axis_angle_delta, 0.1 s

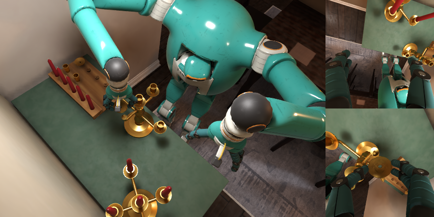R 445 -156 255, -1 -4 -100, 59 -80 3, 50, tips 0 -34 145, 12 33 146, -12 33 146. L 489 208 442, 0 0 -100, 0 -100 0, 126, tips 0 75 145, 12 -74 147, -12 -74 147. Base. Camera 746 138 1014, -44 -17 -88, -52 85 10

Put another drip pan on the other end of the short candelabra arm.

right position: 0.1 0.2 0.0; rotation: 0.09 -0.29 -0.95 0.1; gripper: 3.5; thumb: 0.0 0.4 -0.1; index: 0.0 -0.3 0.0; middle: 0.0 -0.2 0.0
left position: 0.0 0.0 0.0
base: 0.0 0.0 0.0
